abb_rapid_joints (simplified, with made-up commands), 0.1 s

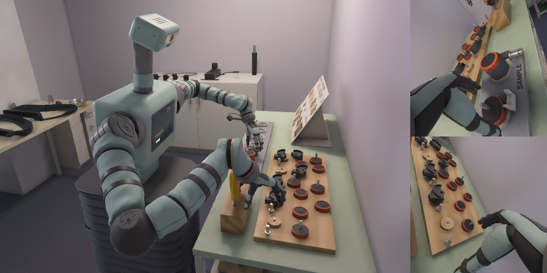R joints 50 62 -34 125 85 -89 61, 470 -171 151, 0 0 -100, 87 50 0, 81, tips 13 -10 103, 20 89 104, 5 90 105. L joints -17 78 11 119 107 -57 -16, 361 381 61, 1 0 -100, -70 71 -1, 73, tips 13 3 105, 20 -83 106, 5 -82 106. Torso joints 226. Base. Camera 540 -873 661, -28 87 -40, 96 29 -5
T_ROB_R: MoveAbsJ [49.9,62.4,-34.3,125.3,84.8,-88.8,60.7], v10, fine, tool0;
T_ROB_R: g_MoveTo 80.6;
T_ROB_R: Set_thumb [12.7,-10.4,103.3];
T_ROB_R: Set_index [20.0,88.9,104.3];
T_ROB_R: Set_middle [5.3,89.6,105.3];
T_ROB_L: MoveAbsJ [-17.0,77.9,10.5,119.5,107.5,-56.8,-16.3], v10, fine, tool0;
T_ROB_L: g_MoveTo 73.0;
T_ROB_L: Set_thumb [12.5,2.8,104.7];
T_ROB_L: Set_index [20.3,-83.2,105.7];
T_ROB_L: Set_middle [5.2,-82.3,105.9];
Set_torso [226.0];
Set_base [0.0,0.0,0.0];

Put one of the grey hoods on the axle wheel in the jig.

T_ROB_R: MoveAbsJ [50.0,62.3,-34.4,125.1,84.8,-88.8,60.6], v10, fine, tool0;
T_ROB_R: Set_thumb [12.6,-10.3,103.3];
T_ROB_R: Set_index [19.9,88.8,104.3];
T_ROB_L: MoveAbsJ [-12.7,82.9,9.9,122.0,111.0,-58.1,-12.6], v300, fine, tool0;
T_ROB_L: g_MoveTo 80.6;
T_ROB_L: Set_thumb [12.6,7.6,104.6];
T_ROB_L: Set_index [20.2,-86.0,105.6];
T_ROB_L: Set_middle [5.2,-86.6,105.7];
Set_base [-0.2,0.1,0.0];
